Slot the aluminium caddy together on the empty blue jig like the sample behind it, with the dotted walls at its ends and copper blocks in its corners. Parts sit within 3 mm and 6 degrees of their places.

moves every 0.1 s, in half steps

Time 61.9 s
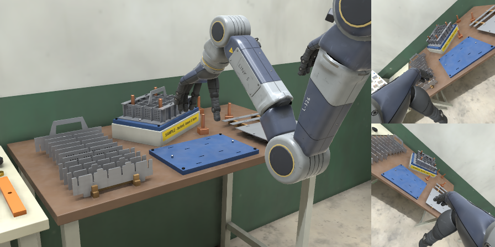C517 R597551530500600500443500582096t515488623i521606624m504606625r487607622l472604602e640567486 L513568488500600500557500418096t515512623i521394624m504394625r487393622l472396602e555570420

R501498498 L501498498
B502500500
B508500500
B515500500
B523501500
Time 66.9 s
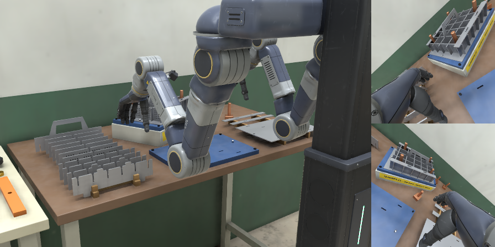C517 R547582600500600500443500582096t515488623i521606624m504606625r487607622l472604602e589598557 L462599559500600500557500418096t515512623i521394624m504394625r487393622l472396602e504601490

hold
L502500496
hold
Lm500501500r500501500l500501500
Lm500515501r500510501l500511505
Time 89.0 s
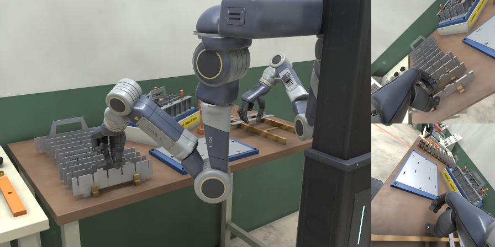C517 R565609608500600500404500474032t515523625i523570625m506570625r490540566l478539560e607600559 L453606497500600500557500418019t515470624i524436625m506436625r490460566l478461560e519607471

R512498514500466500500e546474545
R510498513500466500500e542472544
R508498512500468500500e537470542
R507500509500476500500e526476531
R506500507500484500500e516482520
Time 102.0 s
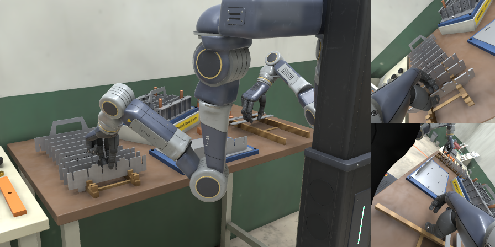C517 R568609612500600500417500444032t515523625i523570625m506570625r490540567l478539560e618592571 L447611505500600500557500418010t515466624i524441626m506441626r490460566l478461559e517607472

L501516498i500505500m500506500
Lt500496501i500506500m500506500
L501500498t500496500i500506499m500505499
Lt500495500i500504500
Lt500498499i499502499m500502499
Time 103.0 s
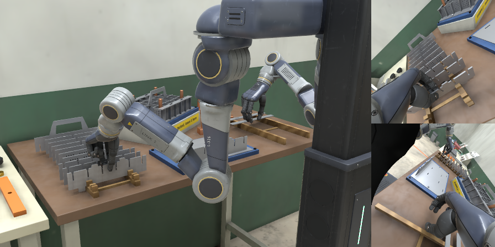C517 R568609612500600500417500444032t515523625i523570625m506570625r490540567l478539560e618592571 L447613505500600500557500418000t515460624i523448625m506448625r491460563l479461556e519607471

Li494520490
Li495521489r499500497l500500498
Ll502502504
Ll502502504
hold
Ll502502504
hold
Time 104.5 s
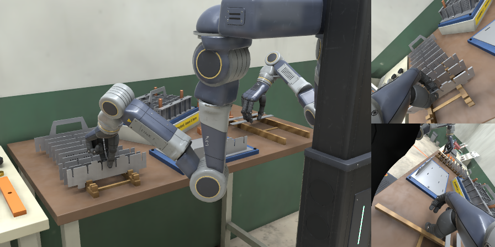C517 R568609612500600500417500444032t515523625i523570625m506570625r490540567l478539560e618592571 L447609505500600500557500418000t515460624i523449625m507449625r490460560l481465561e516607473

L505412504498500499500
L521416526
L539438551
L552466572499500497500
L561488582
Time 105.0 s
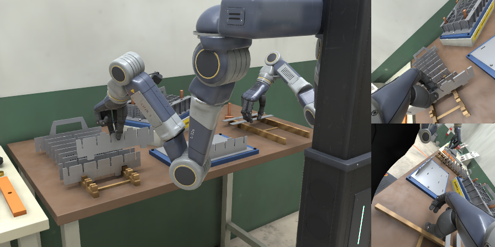C517 R568609612501600500417500444032t515523625i523570625m506570625r490540567l478539560e618592571 L454592515501600499557499418000t515460624i523448625m507449625r490460560l481465561e506604483

L565498584498502499500
L563498583498502499500
L562498585499500497500
L562500585499500497500
L563498583
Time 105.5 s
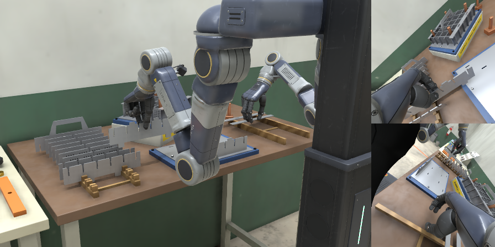C517 R568609612501600500417500444032t515523625i523570625m506570625r490540567l478539560e618592571 L471592538502600497557496418000t515460624i523448625m507449625r490460560l481465561e510604487

L563498583501500498500
L563498583499500497500
L561498582
L561498582
L561498582501502498500
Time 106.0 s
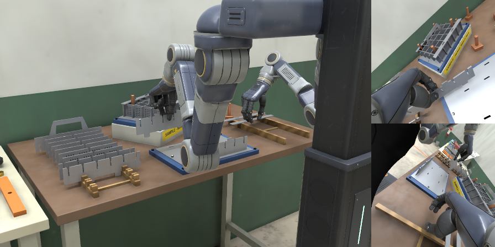C517 R568609612500600500417500444032t515523625i523570625m506570625r490540567l478539560e618592571 L488592562503600496557494418000t515460624i523448625m507449625r490460560l481465561e512600497

L561498582499502497500
L561500582
L554510573
L545524558501500498500
L525536532
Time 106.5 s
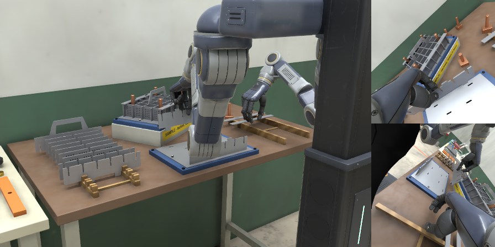C517 R568609612500600500417500444032t515523625i523570625m506570625r490540567l478539560e618592571 L504594583505600494556492418000t515460624i523448625m507449625r490460560l481465561e515595508

L509542510
L499544497500500500500
L500542496
L500536496
L499528497
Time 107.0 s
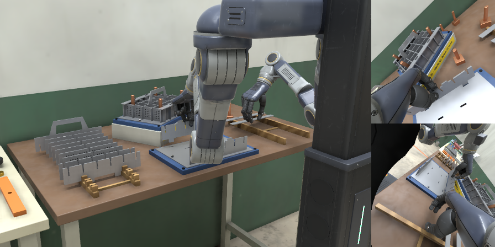C517 R568609612500600500417500444032t515523625i523570625m506570625r490540567l478539560e618592571 L505606584505600494556492418000t515460624i523448625m507449625r490460560l481465561e516598502

L499516497
hold
L499500497
hold
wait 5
L499500497
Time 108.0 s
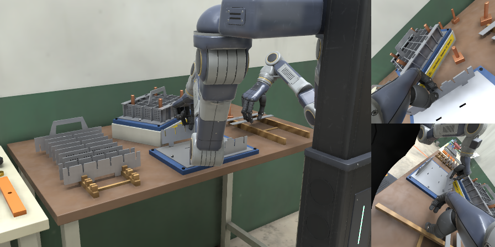C517 R568609612500600500417500444032t515523625i523570625m506570625r490540567l478539560e618592571 L505608585505600494556492418000t515460624i523448625m507449625r490460560l481465561e517599501

L497502497499502497500
L497502497
L496502498
L497500501
L497500503
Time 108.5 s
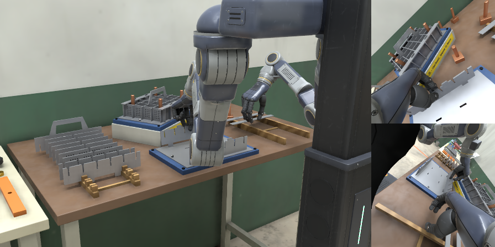C517 R568609612500600500417500444032t515523625i523570625m506570625r490540567l478539560e618592571 L504609585506600493555491417000t515460624i523448625m507449625r490460560l481465561e516599501

L497500503
L496500500502498501500
L500502494508498506500
L508504486513500510500
L510510480515500511500
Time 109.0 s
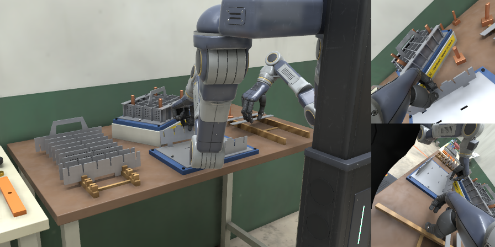C517 R568609612500600500417500444032t515523625i523570625m506570625r490540567l478539560e618592571 L504609585502600499556498417000t515460624i523448625m507448625r490460560l481465561e517600498

L510518482514500508500
L505516487510500506500
L500514489
hold
hold
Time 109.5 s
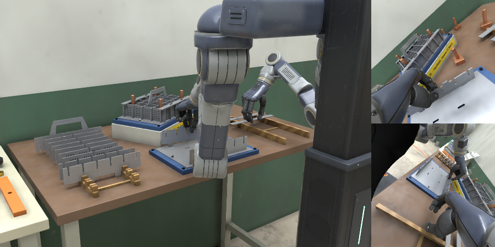C517 R568609612500600500417500444032t515523625i523570625m506570625r490540567l478539560e618592571 L506610583497600508556508417000t515460624i523448626m507448625r490460560l481465561e518603491

hold
hold
hold
L499504493
L499494493
L496486494
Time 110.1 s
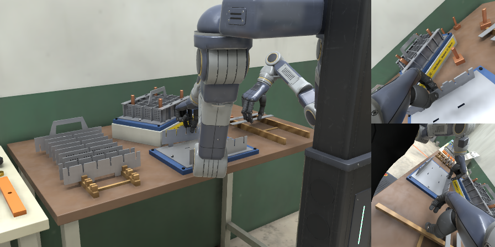C517 R568609612500600500417500444032t515523625i523570625m506570625r490540567l478539560e618592571 L506610583497600506556507417000t515460624i523448626m507448625r490460560l481465561e518603492

L497480497499500497500
L499484497498500495500
L498492499499500493500
L497498501498500495500
L497498503498500495500
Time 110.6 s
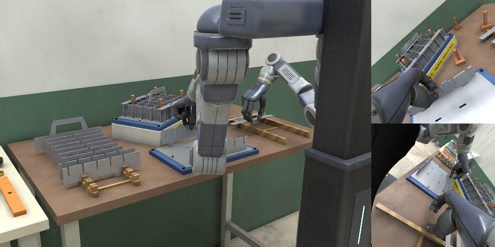C517 R568609612500600500417500444032t515523625i523570625m506570625r490540567l478539560e618592571 L505608583501600505556503417000t515460624i523448626m507448625r490460560l481465561e517602494

L496498500496500494500
L496498498497500492500
L498498499499498493500
L497498501498498495500
L497498501498500495500
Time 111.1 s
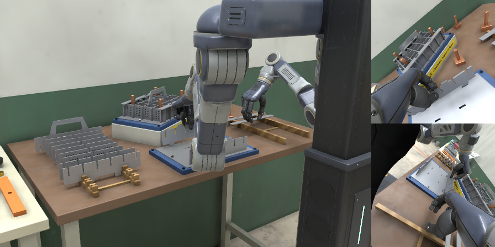C517 R568609612500600500417500444032t515523625i523570625m506570625r490540567l478539560e618592571 L505608584507600502557497418000t515460624i523448626m507448625r490460560l481465561e517601497

L496498500
L496500498499500497500
hold
hold
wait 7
L499498497499500502500
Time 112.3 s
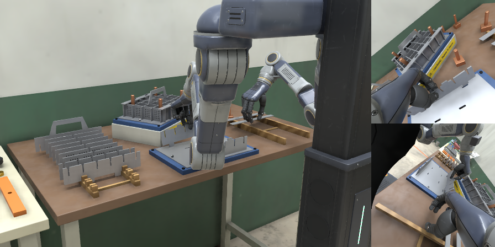C517 R568609612500600500417500444032t515523625i523570625m506570625r490540567l478539560e618592571 L504608584509600501556495418000t515460624i523448626m507448625r490460560l481465561e517600498

L501500498496500505500
L501500498495502507500
L501500498497502507500
L501500498498500506500
hold
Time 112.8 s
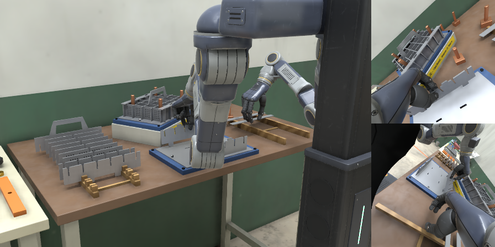C517 R568609612500600500417500444032t515523625i523570625m506570625r490540567l478539560e618592571 L505608584504600497556495417000t515460624i523448626m507448625r490460560l481465561e517600499

hold
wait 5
L500500496
L499502497
L499504497
hold
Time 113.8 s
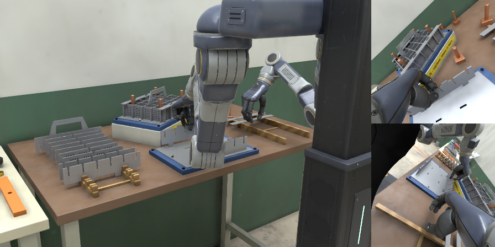C517 R568609612500600500417500444032t515523625i523570625m506570625r490540567l478539560e618592571 L504609584504600497556495417000t515460624i523448626m507448625r490460560l481465561e517600499

L498500499
L497500503
L496500505
hold
L500502494507502505500
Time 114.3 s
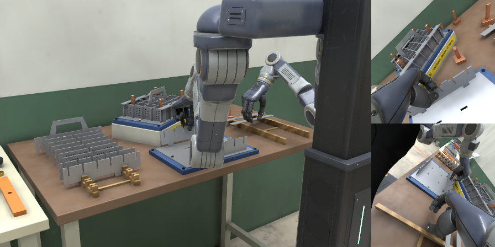C517 R568609612500600500417500444032t515523625i523570625m506570625r490540567l478539560e618592571 L504609586504600497556495417000t515460624i523448626m507448625r490460560l481465561e516600499

L506504485513502510500
L510510482517500511500
L510514482515498511500
L507510488510500506500
L505504493
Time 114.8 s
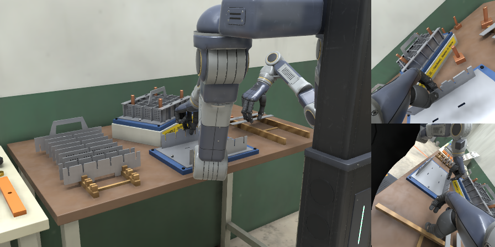C517 R568609612500600500417500444032t515523625i523570625m506570625r490540567l478539560e618592571 L505612583495599509556510418000t515460624i523448626m507448625r490460560l481465561e518604489

L502502496502500501500
hold
hold
hold
hold
Lt503480491i498511495m498510494l500500501
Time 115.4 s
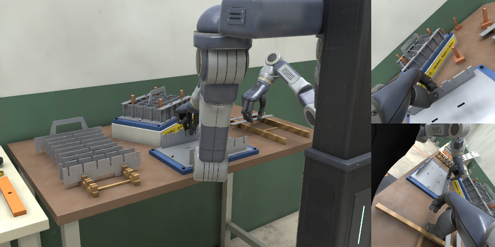C517 R568609612500600500417500444032t515523625i523570625m506570625r490540567l478539560e618592571 L506612583495599510556511418000t515460624i523448626m507448625r490460560l481465561e518604488

L499502497t500499500i500501500m500501500l500499500
Lt500501500i500499500m500499500l501500500
L500496496t500502500i499497500m501497500l501500500
L499484497t500503500i499496500m500496500
L497466497t500507500i500490500m500490499r500500502l500499500
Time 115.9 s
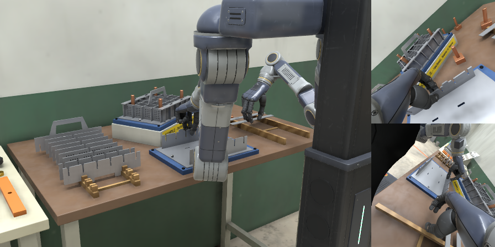C517 R568609612500600500417500444032t515523625i523570625m506570625r490540567l478539560e618592571 L506611583495599510556511418003t515463624i523445626m507445626r490460559l480466561e518604489

L490442487t500509500i500490500m500490500l499497499
L479428474t500506500i501493500m500493500
L457448452498500499500r500500502l500499500
L438478431496500498500r500500502l500499500
L429496420496500498500r500500502l500499500
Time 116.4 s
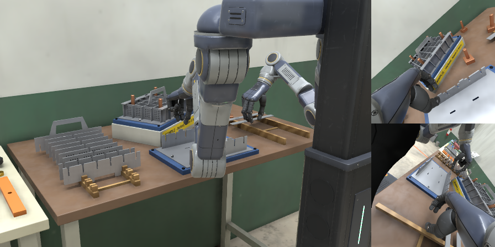C517 R568609612500600500417500444032t515523625i523570625m506570625r490540567l478539560e618592571 L497598573496600509556510418019t515471624i524436626m507436625r490460562l479463560e516603490

L428502420496500498500r500500502
L429502420496500498500r500500502l500499500
L431502421496500498500r500500502l500499500
L431502421496498498500r500500502
L429502420496498498500
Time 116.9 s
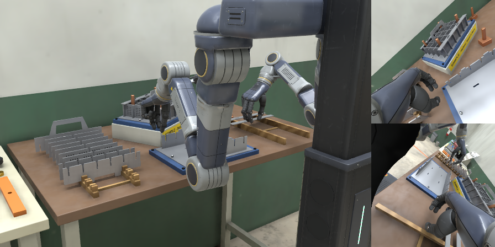C517 R568609612500600500417500444032t515523625i523570625m506570625r490540567l478539560e618592571 L480599554497600506556507417020t515471624i524436626m507436625r490460565l478462560e516606480

L429502422496500498500
L429502422496500498500
L429502420496500498500
L429500420496500498500
L429500422496498498500
